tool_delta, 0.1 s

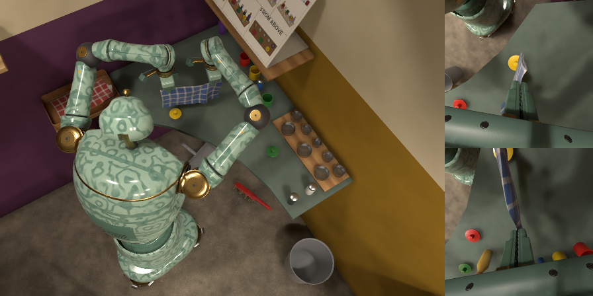R -1 1256 850, -1 100 1, -25 -1 97, 2. L -173 1253 810, 0 100 0, -26 1 97, 2. Base. Camera 1451, 3 91 41, 100 -3 0

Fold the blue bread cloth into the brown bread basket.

R500501501500500500499 L501501500500500500498 B501496529
